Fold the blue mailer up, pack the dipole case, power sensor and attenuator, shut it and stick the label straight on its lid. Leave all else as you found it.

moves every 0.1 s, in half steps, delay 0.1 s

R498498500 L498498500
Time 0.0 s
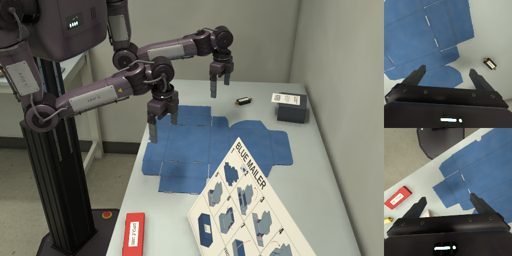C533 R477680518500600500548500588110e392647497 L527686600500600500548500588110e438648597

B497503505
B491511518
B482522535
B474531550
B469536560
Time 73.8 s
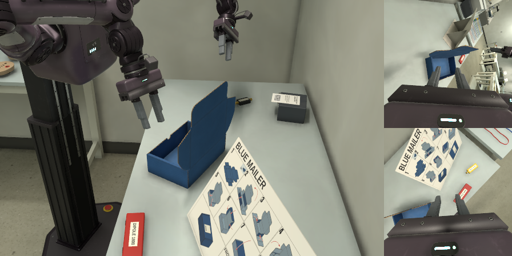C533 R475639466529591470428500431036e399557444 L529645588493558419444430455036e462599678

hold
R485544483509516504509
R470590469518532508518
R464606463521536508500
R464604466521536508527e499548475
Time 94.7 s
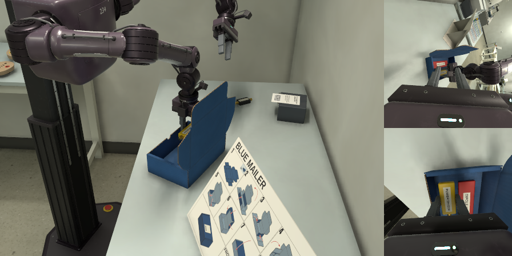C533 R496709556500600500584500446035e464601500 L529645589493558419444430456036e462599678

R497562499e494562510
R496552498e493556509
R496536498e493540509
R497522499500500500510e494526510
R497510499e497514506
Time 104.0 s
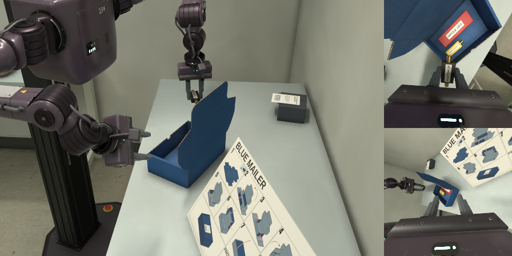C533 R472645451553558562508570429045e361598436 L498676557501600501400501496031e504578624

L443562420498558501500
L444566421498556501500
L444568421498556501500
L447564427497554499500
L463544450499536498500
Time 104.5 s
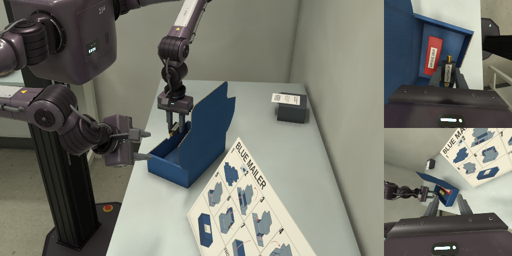C533 R472645451553558562507570429045e361598436 L482694535500600500413500549031e506588594

L481520476499514498500
L493506492
L498500501498500501500
hold
hold
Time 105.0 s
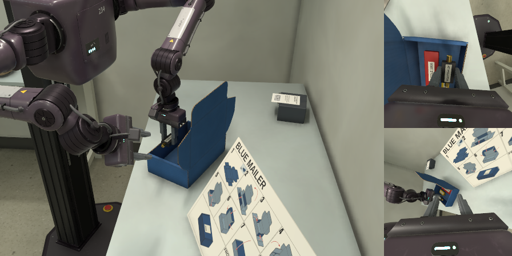C533 R472644452553558562508569428045e361598436 L480697531500600500416500554031e505590590

hold
hold
L500498504
L501500506
hold
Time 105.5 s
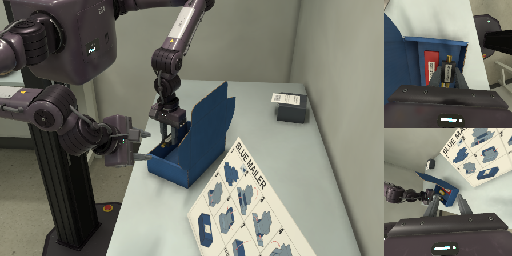C533 R472645451553558562508570429045e361598436 L480697531500600500416500554031e505590590

hold
hold
L499530503
L499562503
L499572503
L499568503
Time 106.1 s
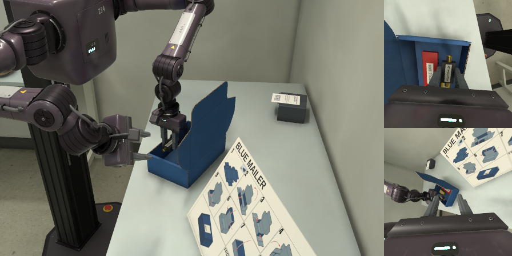C533 R472645451553558562508570429045e361598436 L480707531500600500416500554031e505597587

L498562504
L499552503
L499536503
L498522501500500500510
L499510503500500500509
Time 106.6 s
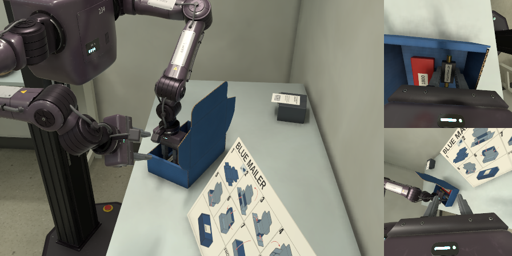C533 R472645451553558562508570429045e361598436 L480721531500600500416500554031e503606584

hold
hold
hold
hold
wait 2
R543518510496490474494 L498458501
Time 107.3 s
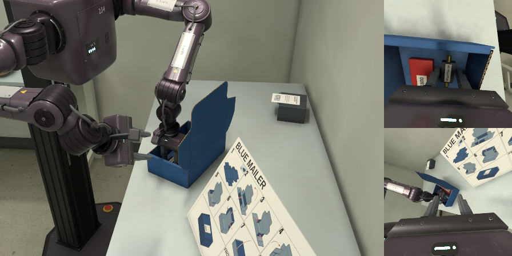C533 R472645451553558562508570429045e361598436 L480722531500600500416500554040e503606585

R586538516494480450489 L499416505498500501500
R595548523494478443500 L507408524491500505500
R583550534493480441483e567520484 L515422545483500510496
R557550552492480444500 L519446568473500518500e514456645
R531546563492482447500 L523466582467500522493e496478674
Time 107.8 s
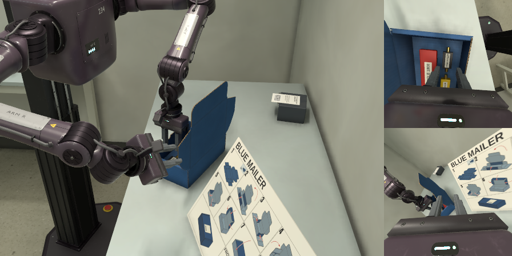C533 R493656457562535570549553431028e377602432 L482703537494599491416500554040e508592608

R501552569493482449500 L530472587461500525500e472488684
R476552570493482446500 L538470584458500527500e447498678
R458554567494480443500 L550466577456500528500e430524660
R448554566494478443497 L566466572456500528500e427546627
R454544555496482454500 L580466569456500528497e444542582
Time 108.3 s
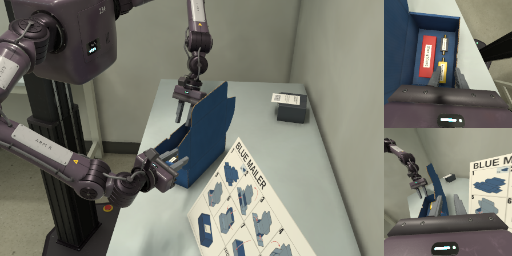C533 R489671475559508581579514441028e385614432 L494694559471584454416500554033e493595655

R471526533497492476500 L585464566457500530500
R488512514 L588462562457500530500
R494504506 L590460561456500528500
R497500502 L591458555456500528496
L594458544453500530500
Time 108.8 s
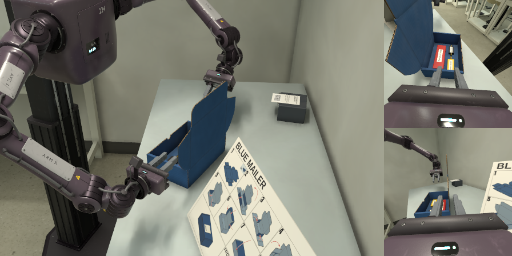C533 R484676482555500584584500445025e386617433 L519684577453548426416501554026e491601656

L588464515455500529500
L574474475461502528500e534590420
L562480447464502526500e524606407
L540490453473500518500
L518498468487498510500
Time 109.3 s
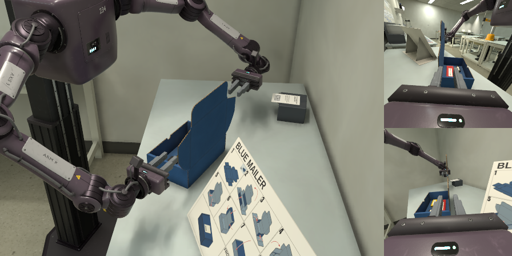C533 R484676482555501584584500445025e386617433 L541676575445505417417501555026e499622636

L506498483
hold
hold
hold
hold
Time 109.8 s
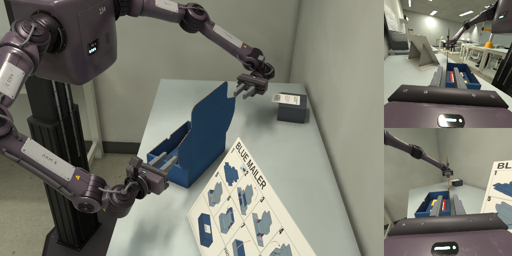C533 R484676482555500584584500445025e386617433 L542676572446500416416500554026e499624633

hold
hold
L495496499
hold
hold
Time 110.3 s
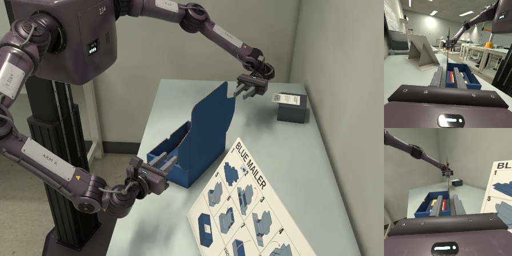C533 R484676482555500584584500445025e386617433 L542676572446500416416500554026e499623633

hold
R516498528 L478498471500500500497
R534498557500500500493 L460498445500500500492
R536498565 L458498441
R535500559500500500487 L463500445500500500486
R534498554 L462498448
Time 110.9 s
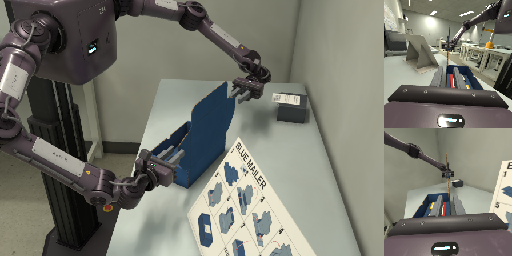C533 R491676493555500584584500445014e393620434 L535676561446500416416500554013e498623638

R530498550500504500500 L464498451500496500500
R516498530500526500500 L477500469498474501500
R502498511500548500500 L489500493500452500500
R492498502499556498500 L495496508502444499500
R494496501499558498500 L498496508499442498500
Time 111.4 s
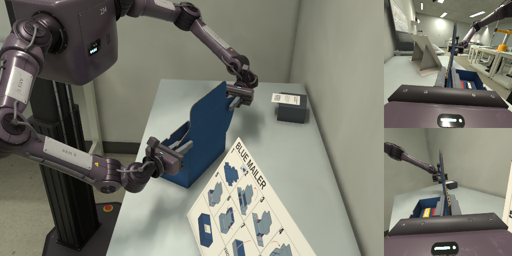C533 R496676501573500569569500427012e390623435 L529676552467500406406500533012e485628654

R497498499500558500500e490526511 L502498503499440498500
R500500496500560500497 L504498502500440500497
R500500496502560499509 L503498501498440501509
R498498497502556499521 L501498502497444499521
R497500499500526500500 L498498501500474500500
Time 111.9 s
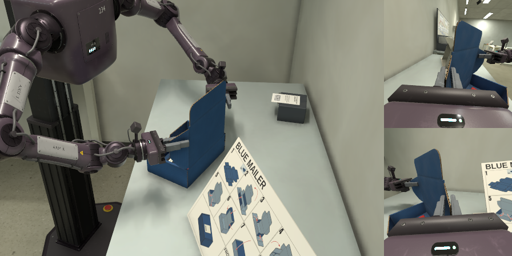C533 R496676501598500521521500402010e390636441 L529676553521500402402500479013e468630668

R501500502500492500540 L499498498500508500540
R504500502500474500540 L500498496499526498540
R502500503500470500540 L494500494500530500540
R499498505500470500540 L492500495500530500539
R497498506500470500540 L492498498500532500540
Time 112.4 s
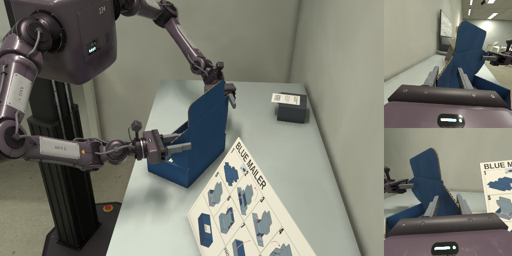C533 R497676502595500532532500405050e389630438 L529676552510500400400500490051e472631665

R498500504500470500540 L492498498500532500540
R500498504500468500540 L495498496500532500531
R507498508500458500539 L495500487500540500500
R513500511500448500527e544484495 L494498478500550500504
R519500512500444500500e561490501 L495498475500556500500
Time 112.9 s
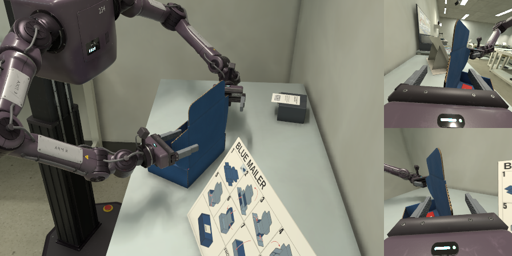C533 R498676504578500562562500422090e393624435 L527676550475499403403500525104e486630652

R519498509500446500500 L496496477502554499500
R509498507500466500500 L499494487502536499500
R498496504
R493496504497498499500
hold
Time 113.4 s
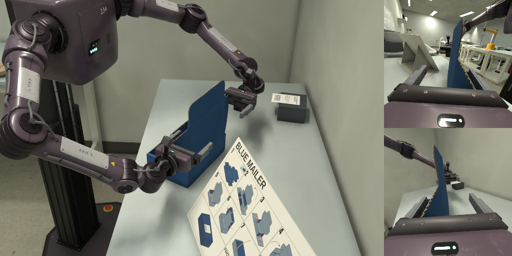C533 R501676506555500584584501445104e402623436 L528676546446500416416500554104e498624636

R498498501500500500500
hold
hold
hold
hold
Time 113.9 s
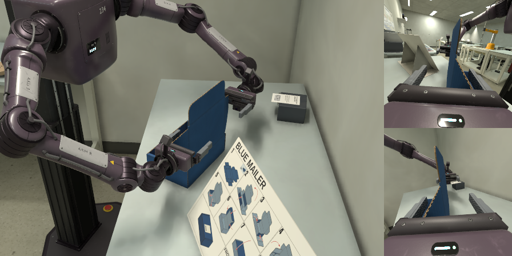C533 R501676506554500584584500446104e402623436 L527676546446500416416500554104e498625636

R497498502
hold
L498498501
R499498503
hold
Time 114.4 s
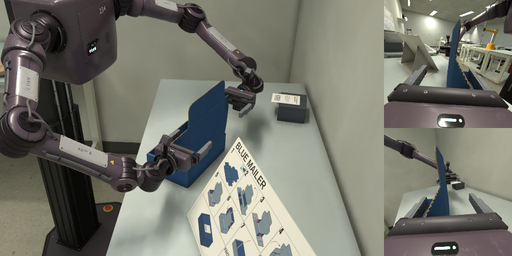C533 R501676506554500584584500446104e402623436 L527676546446500416416500554104e498625636

L497498502
hold
hold
R500500512500500500497 L488498495499500498497
R500500523500500500492 L478498490499500498493
R493498532 L470498492500500500500
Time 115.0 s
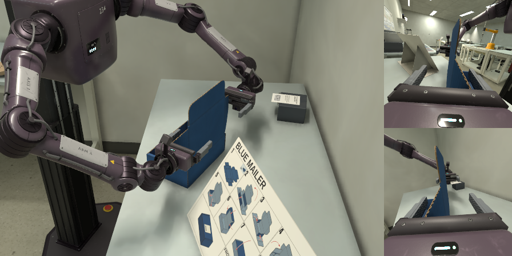C533 R501676508554500584584500446104e403624436 L526676545446500416416500554104e497625637

R489498537499500498486 L461500493500500500486
R493500539 L459500489
R497500539500500500485 L461498486500500500493
R500500539 L464500482
R504500537500500500494 L466500478500500500493
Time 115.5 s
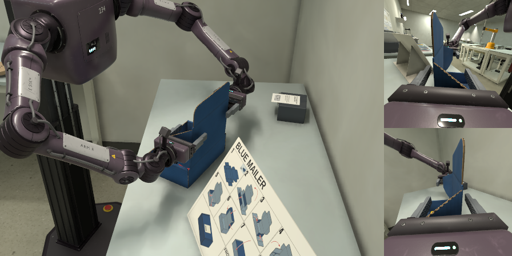C533 R500676517554500584584500446082e405625437 L516676543446501416416500554083e494625643

R507500535 L469500474
R510498533 L473498474
R506498522 L484498484
L492498495
hold
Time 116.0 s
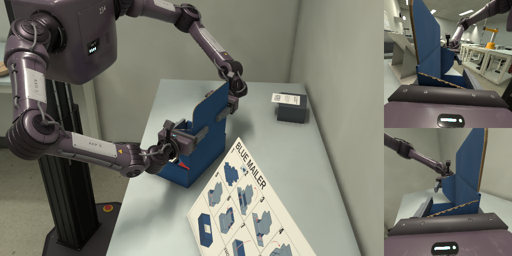C533 R502676525554501584584500446076e408627439 L511676538446500416416500554076e493627643

R498498501500500500482 L497498499500500500482
hold
hold
hold
R497498502
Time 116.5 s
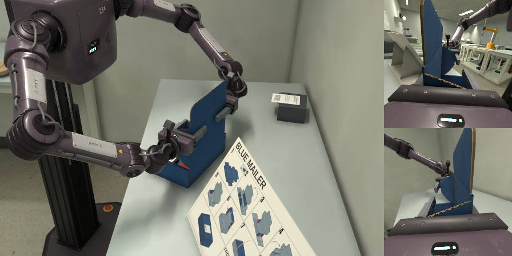C533 R502676525555500584584500445062e408627439 L511676538446500416416500554062e493627643

R497498502500500500494
R495498503499500498500 L495498503499500498500
R485502509493498488500 L485502509491500489494
R474508515487498478500 L474508515485502479500
R471510517484498472500 L471510517482502473500
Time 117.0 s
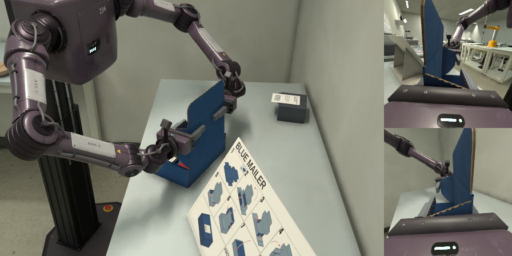C533 R500677526555500583583489445062e407627439 L508677539446500416416510553062e492627646

R472514516482498473500 L471514517482502473500
R474516515482498473500 L473516518484502472500
R474518515482498473500 L474518515484502472500
R476520514482498473500 L476520514484502472500
R476522514483498475500 L476520514484502472500e506490499
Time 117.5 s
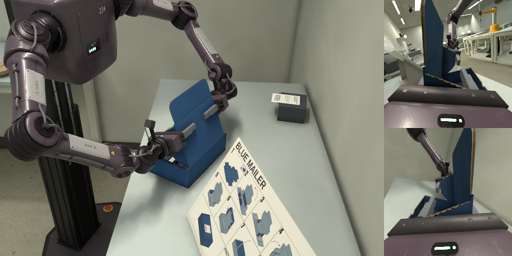C533 R493682531555500583576458450062e407629440 L501681544446500416423541549062e490626649

R476522514483498475500e515506505 L478522513485502474500e508490493
R478524513483498475500 L479524512485502474500e507496491
R479526512483498475500 L479526512484502472500e507500489
R481524511484498477500 L481524511486502476500e507502489
R488516507490498487500 L488514507492502486500
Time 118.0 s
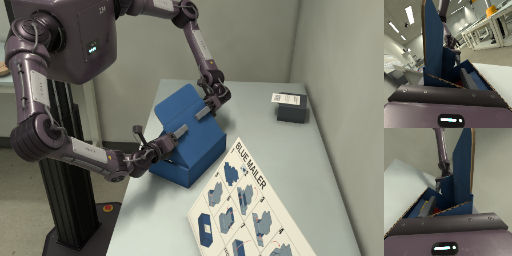C533 R488688534555500583562433459062e409631441 L496688547446499416437567540062e491625648

hold
L498500501502502499500
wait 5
L500502500
hold
hold
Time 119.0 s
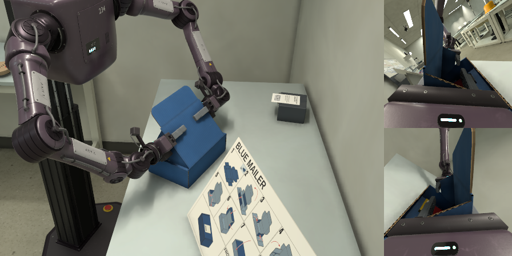C533 R488689534555500583560431460062e410632442 L496689547446500416439569539062e491625648

R497500502499498503522
hold
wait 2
R500498500
L497500499
R485498474
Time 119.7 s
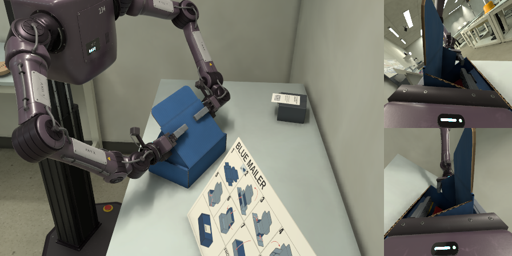C533 R487689534555500584561432460084e410631442 L496689547446500416439569539062e491625648

R458498432
R439488408503500501495
R438470411505500504500
R454440439508498509481
R480402475511498514500
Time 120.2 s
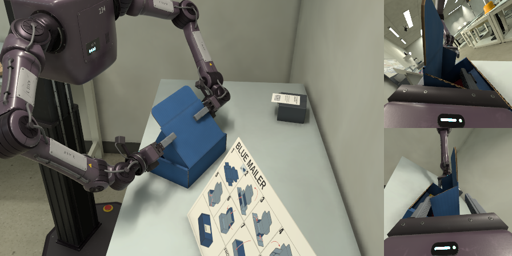C533 R475685516555501584563434459079e393619434 L496688547446500416438568539062e491625648

R497380502514500520479
R503380517515500521500
R520408542509498515500
R545454576504498507500e562506498
R545496585
